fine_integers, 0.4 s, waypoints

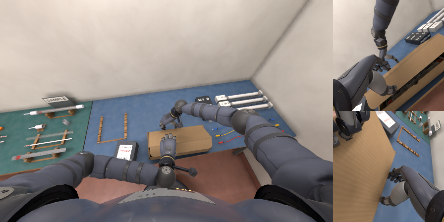R 497 -23 846, -3 -23 -97, -2 97 -23, 60, tips 15 9 125, 21 84 125, 4 84 125, -13 85 122, -27 87 109. L 335 -31 948, 32 -7 -94, -94 5 -33, 59, tips 15 -10 124, 21 -84 125, 4 -84 125, -13 -84 121, -28 -87 110. Base. Head 0 56. Camera 121 0 1593, 57 0 -82, 0 -100 0
49654,-2301,84640,286,-30930,3602,6016,1538,901,12475,2130,8433,12505,374,8402,12522,-1257,8455,12171,-2711,8713,10938,33482,-3075,94797,-19987,21321,-4082,5874,1541,-1035,12387,2138,-8396,12518,425,-8421,12523,-1296,-8430,12132,-2811,-8665,10951,0,0,0,8,9700

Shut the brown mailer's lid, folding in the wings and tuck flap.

49658,-2359,84462,285,-30939,3509,5745,1491,1149,12482,2127,8400,12505,380,8369,12529,-1252,8450,12173,-2704,8633,10943,33878,-2982,93985,-20359,21675,-3526,5863,1550,-1051,12388,2144,-8444,12518,352,-8364,12475,-1287,-8407,12125,-2791,-8587,10950,12,0,3,14,9683
